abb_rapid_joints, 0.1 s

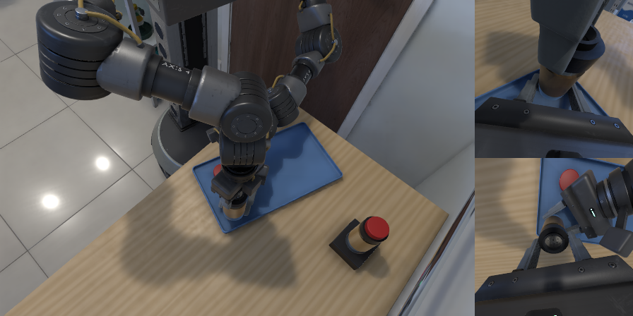R joints 104 29 -115 88 -72 12 134, 578 -263 113, 1 0 -100, -26 97 0, 54. L joints 49 -10 -75 67 -13 -36 -126, 574 -260 22, 53 -66 -53, -78 -62 0, 54. Torso joints 707. Base. Camera 795 -454 776, -38 32 -87, 57 82 5
T_ROB_R: MoveAbsJ [103.5,29.1,-114.9,88.1,-71.9,12.2,133.7], vmax, fine, tool0;
T_ROB_R: g_MoveTo 53.7;
T_ROB_L: MoveAbsJ [49.3,-9.8,-75.2,67.1,-13.4,-36.0,-125.8], vmax, fine, tool0;
T_ROB_L: g_MoveTo 54.4;
Set_torso [706.6];
Set_base [0.0,0.0,0.0];

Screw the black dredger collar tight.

T_ROB_R: MoveAbsJ [103.4,29.1,-114.8,88.2,-72.0,12.0,144.4], vmax, fine, tool0;
T_ROB_R: g_MoveTo 64.5;
T_ROB_L: MoveAbsJ [49.3,-9.8,-74.9,67.0,-13.8,-36.0,-125.5], vmax, fine, tool0;
T_ROB_L: g_MoveTo 37.8;
